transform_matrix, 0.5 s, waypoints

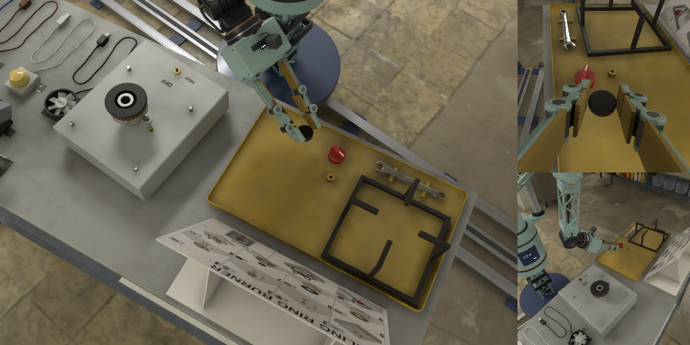R 504 428 864, 10 79 -60, 99 -13 0, 38. Camera 1026 701 1833, -34 -26 -90, -64 77 2
matrix: 0.078 0.992 0.100 0.504 0.595 -0.126 0.794 0.428 0.800 -0.002 -0.600 0.864; gripper: 0.038

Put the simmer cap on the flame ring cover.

matrix: 0.335 0.831 0.444 0.625 0.497 -0.556 0.666 0.296 0.800 -0.003 -0.600 0.933; gripper: 0.000
